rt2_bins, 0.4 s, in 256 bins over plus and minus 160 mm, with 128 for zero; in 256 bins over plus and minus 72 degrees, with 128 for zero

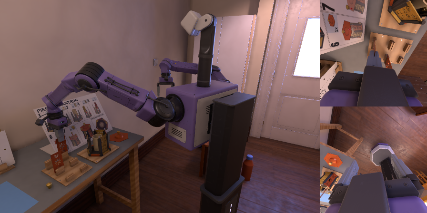R 488 -159 267, 0 0 -100, -48 -88 0, 94. L 520 544 137, 0 0 -100, -94 -34 0, 1. Base. Camera -436 672 607, 72 -61 -33, -64 -77 1

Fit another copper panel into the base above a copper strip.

0 128 128 128 128 128 128 0 133 96 181 128 128 128 255 128 128 128
